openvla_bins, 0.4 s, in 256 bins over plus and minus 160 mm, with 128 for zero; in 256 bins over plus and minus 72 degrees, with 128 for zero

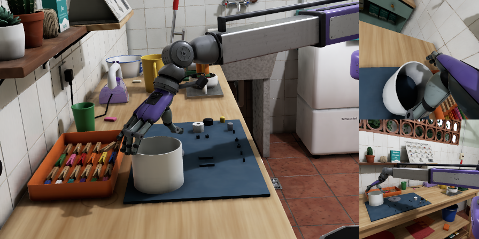R -53 66 1096, 7 94 34, -66 30 -69, 93, tips 15 -37 105, 21 130 99, 4 132 102, -12 132 100, -32 124 77. Base. Camera 513, -6 -95 -32

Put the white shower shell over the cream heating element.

128 130 129 128 128 128 255 128 132 130 128 124 131 128 124 132 128 124 132 130 126 131 128 128 128
